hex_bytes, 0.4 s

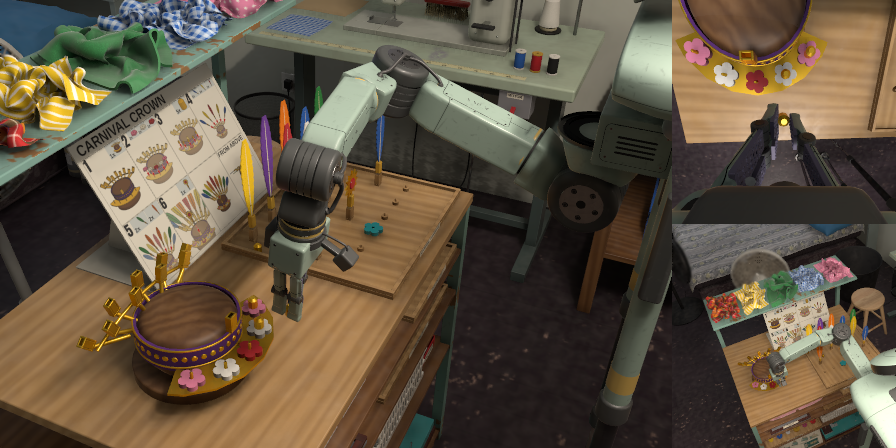R -60 725 878, -12 98 13, 43 -6 90, 14. Base. Camera 874, 0 56 83, 100 -1 0

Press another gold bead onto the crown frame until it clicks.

9AE6199937F28097E8FFF800800800
